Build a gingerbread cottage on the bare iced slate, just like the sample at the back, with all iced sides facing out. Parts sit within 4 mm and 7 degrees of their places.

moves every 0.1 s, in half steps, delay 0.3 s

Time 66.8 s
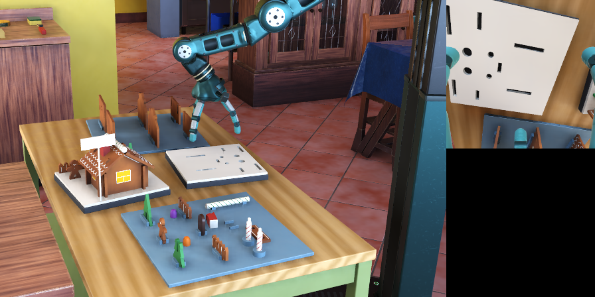C521 R491659702500600500400500500148t500416653i573542653m427542653e534577709

hold
R492498506503508503500t500506500i495497500m505497500
R481496515510520509500t500512500i490494500m510494500
R471490525514532515500t500511500i490494500m510494500
R464486535517540518500t500509500i491495500m509495500
R460482542519546520500t500506500i491495500m509495500
R460476548519550520500t500505500i491495500m509495500
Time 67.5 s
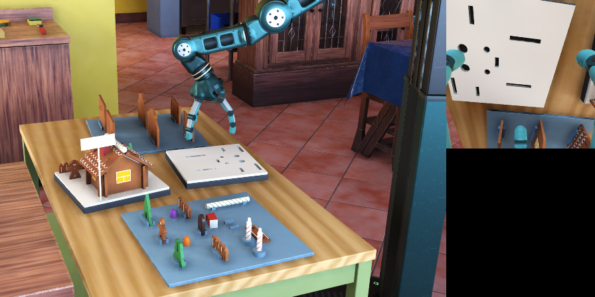C521 R488659705496600505401495510135t500424653i565538653m435538653e535577710

R463472553519550520500t500505500i491495500m509495500
R466468556517550520500t500507500i491495500m509495500
R470466558513552519500t500508500i490495500m509495500
R471464560512554516500t500508500i490494500m510494500
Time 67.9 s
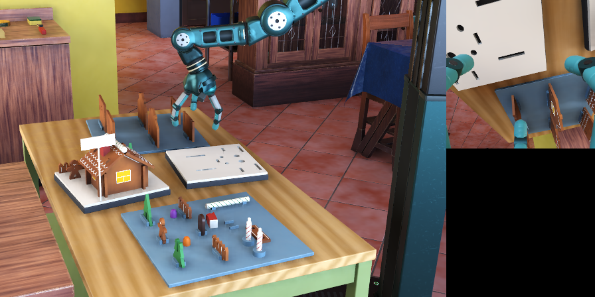C521 R480654715486596523412477542113t500433653i555532653m445532653e536580713

R473462561512554516500t500508500i490494500m510494500
R475460561509554517500t500508500i490494500m510494500
R479460561507554517500t500508500i490494500m510494500
R482462559505554516500t500508500i489494500m511494500
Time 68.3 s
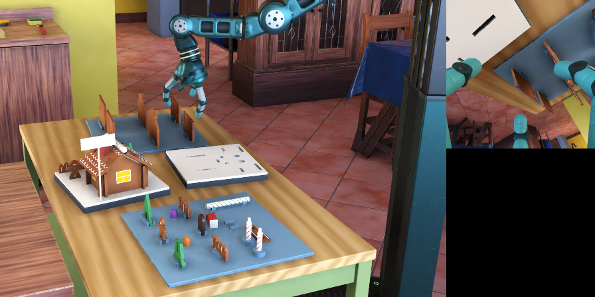C521 R473646729486591539439462569090t500442653i544525653m456526653e536580717

R482462557504554516500t500511500i489494500m511494500
R485462556504554516500t500512500i489493500m511493500
R485464554502554515500t500512500i489493500m511493500
R487466550500554515500t500513499i494497499m505497499
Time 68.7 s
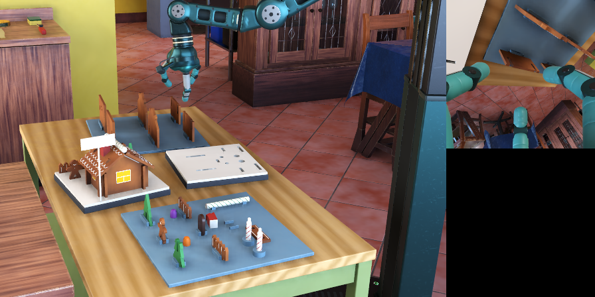C521 R469637742493588547477452585065t500452653i532519653m468519653e535577723

R488466546495554515500t500513499i494497499m506497499
R489470543495554515500t500513500
R490472541493554515500t500501500i496498499m504498499
R491474537491554516500t500503498i491495497m509495497
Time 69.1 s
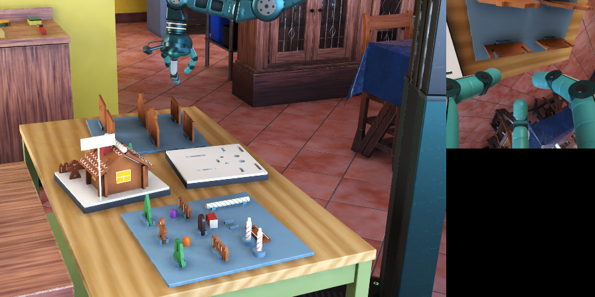C521 R466630754504587548519452586038t500467653i521512653m478512653e532573729

R490476532489552515500t500503500i500500501m500500501
R487478529488552517500t500506499i497499499m503499499
R486482525486552517500t500508498i495497497m505497497
R488486519485552516500t500501501i503502501m498501501
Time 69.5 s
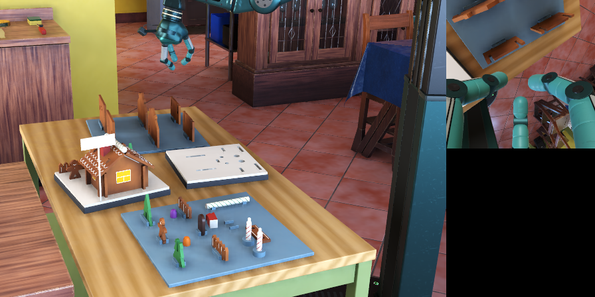C521 R464624762512591539558461572024t500474651i515509651m485509651e531568735

R487486515484552518500
R488488511481550519500
R488492505480548519500
R489496503480546519500
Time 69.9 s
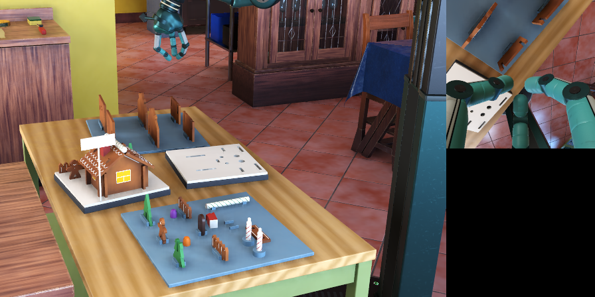C521 R461620767513596523586477546019t500480651i514508651m486508651e531566741

R490498499483536516500
R492498498486526510500
R496500499492516506500
R498500499497506503500
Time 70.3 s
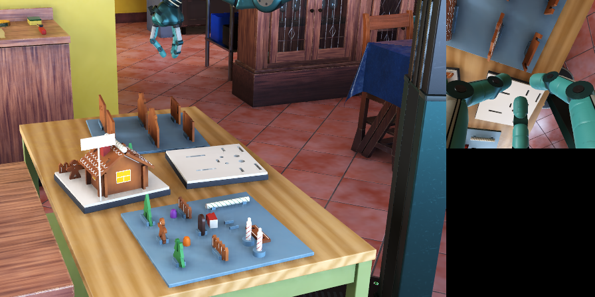C521 R458618767504600505599495514026t500479653i519511653m482510653e534569744

hold
R500500500
hold
B497500503
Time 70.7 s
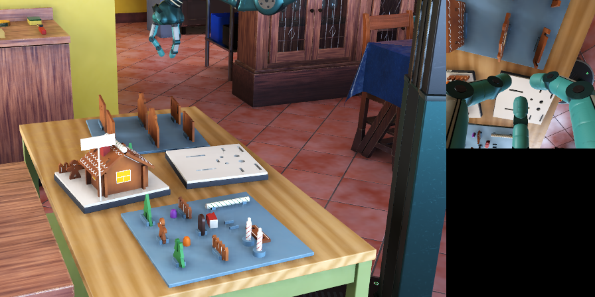C521 R457618767500600499600500505026t500479653i519511653m482510653e536571744

B488500511
B477500523
R507494496 B466499535
B456498545
B447498551
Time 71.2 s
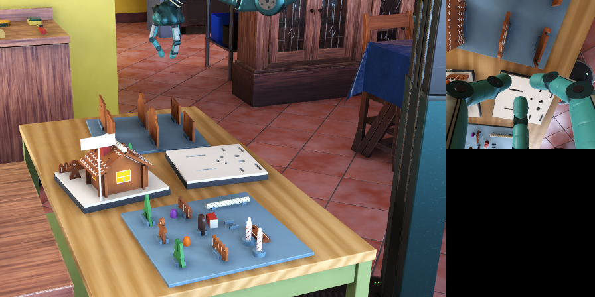C521 R458619765501600499600499506026t500479653i519511653m482510653e537571743

R504496499 B441497556
B438496562
R500500500 B436496563
B436496561
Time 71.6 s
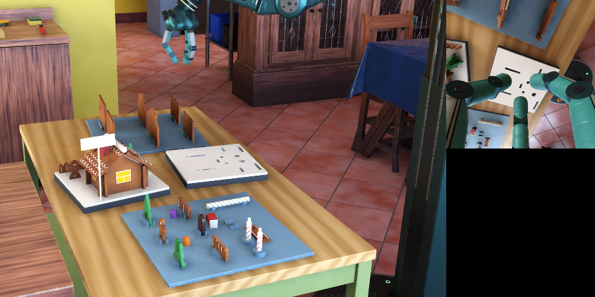C521 R472618744501600500598499519026t500479653i519511653m482510653e553571733

B438497559
R499500502 B442497555
B449497550
B457498542
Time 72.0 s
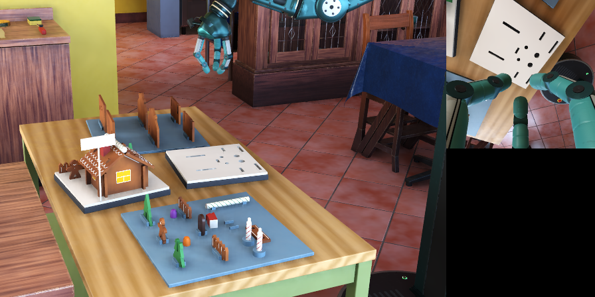C521 R498618717500600500593500537026t500479653i519511653m482510653e579571721

R494504500 B467499530
B478499520
R494504500 B490499511
R494504500 B501499508
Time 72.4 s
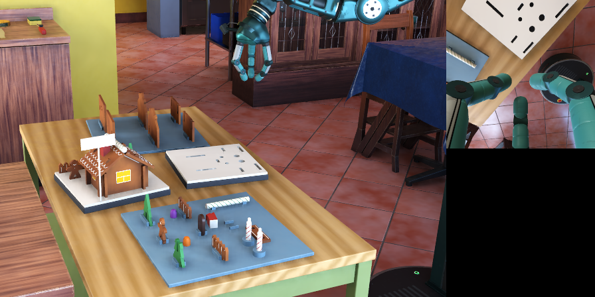C521 R523618699500600500586500551026t500479653i519511653m482510653e602571716

B511500516
B521500532
R496504493 B530501546
B536501559
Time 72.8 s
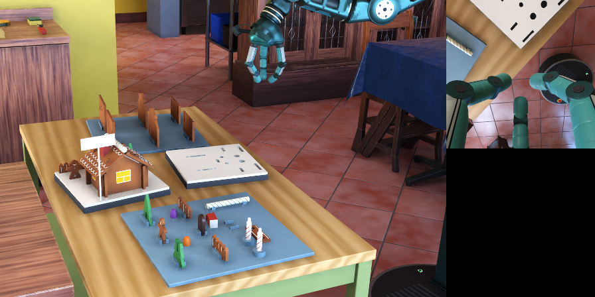C521 R530618696500600500584500555026t500479653i519511653m482510653e608571715

R499502491 B542502567
R500500494 B546503573
B548503575
B547503573
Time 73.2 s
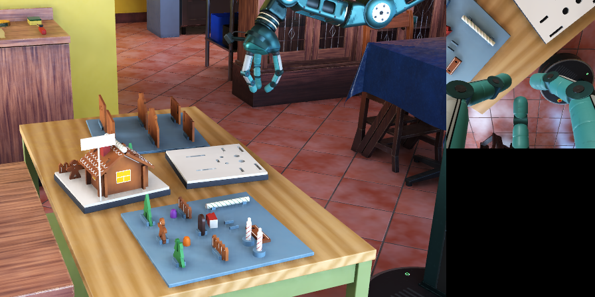C521 R525618669500600499576500565026t500479653i519511653m482510653e601571698

B544503570
B540503563
B534502553
R503498505 B526502540
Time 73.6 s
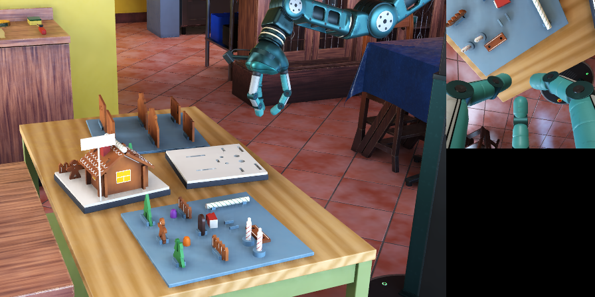C521 R528618620501600500561500580026t500479653i519511653m482510653e596571665

B517501526
R501496509 B508501509
R499494510 B508501493
B519500478
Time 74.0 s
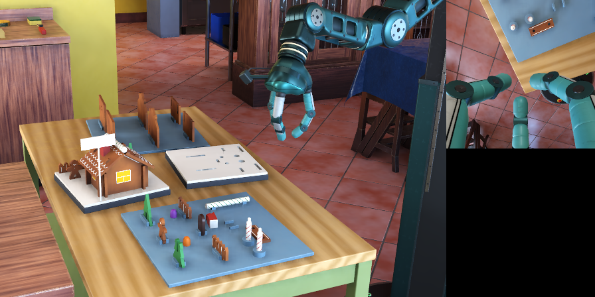C521 R537619584501600501547499589026t500479653i519511653m482510653e596571641

R496500501 B535500464
R490510491 B547499454
B555498446
B557498443
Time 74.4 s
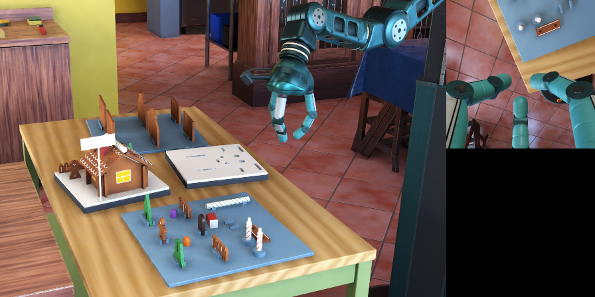C521 R534617583500600500547500588026t500479653i519511653m482510653e593571637

R497500503 B554498446
B547498452
B537499462
R507494504 B523499477
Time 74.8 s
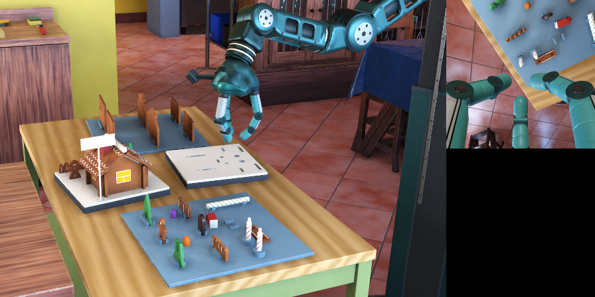C521 R504619582501600500560499580026t500479653i519511653m482510653e571571629

R507498498
R509496499
hold
hold
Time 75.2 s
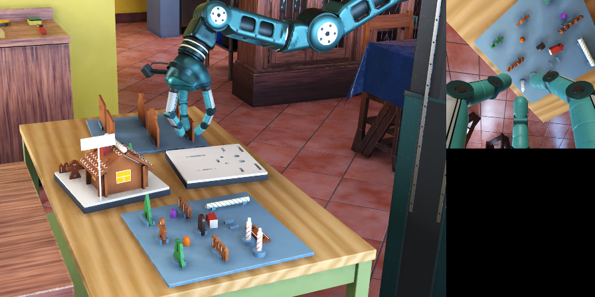C521 R482619589501600500569499573026t500479653i519511653m482510653e555571627

R498502499
hold
hold
hold
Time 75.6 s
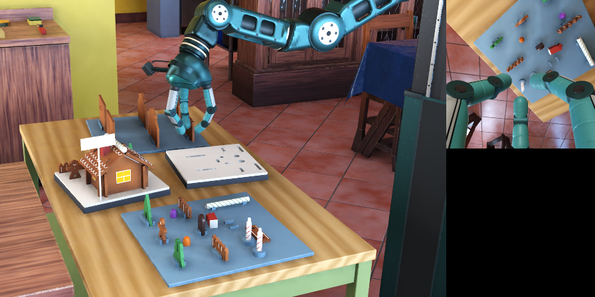C521 R483618589500600500569500573026t500479653i519511653m482510653e555571627

hold
hold
R500500500
R498508499e500508500
